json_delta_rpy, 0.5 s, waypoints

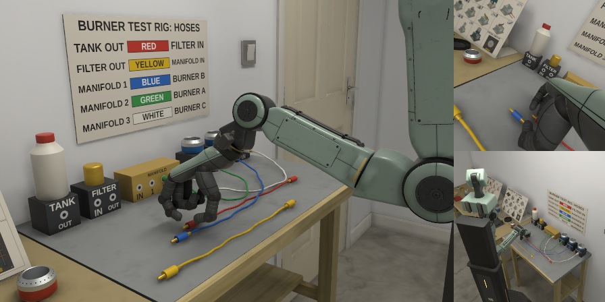R 453 -103 28, 6 22 -97, 93 -37 -2, 15, tips 22 32 129, 23 80 131, 8 52 89, -13 49 80. Base. Camera 304 675 383, 8 -96 -25, -100 -8 -2

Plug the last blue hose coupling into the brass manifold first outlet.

{"arm": {"position": {"x": 6.4, "y": 14.9, "z": -11.1}, "rotation": {"roll": 0.2, "pitch": 0.0, "yaw": -0.1}, "thumb": {"thumb_x": -0.7, "thumb_y": 0.4, "thumb_z": 0.4}, "index": {"index_x": 0.0, "index_y": 0.0, "index_z": -0.1}, "middle": {"middle_x": -0.8, "middle_y": 0.7, "middle_z": -1.5}, "ring": {"ring_x": 0.0, "ring_y": 0.0, "ring_z": 0.1}}, "base": {"forward": 0.4, "left": 0.0, "turn_left": 0.0}}
